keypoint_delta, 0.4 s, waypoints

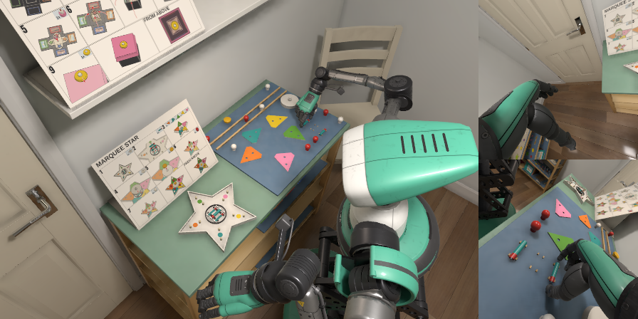R 298 1135 1125, 0 100 0, -66 0 -75, 37, tips 15 11 124, 15 82 125, 6 44 74, -10 40 66, -21 39 60. L -13 731 224, 0 100 0, 100 0 -7, 96, tips 15 12 123, 21 -106 124, 4 -106 125, -13 -107 122, -28 -104 102. Base. Camera 1158, 0 78 62, 100 0 0

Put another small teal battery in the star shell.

R500500500492500492508500508t500507500i500492500m500500500r500500500l500500500 L500500500 B500500500
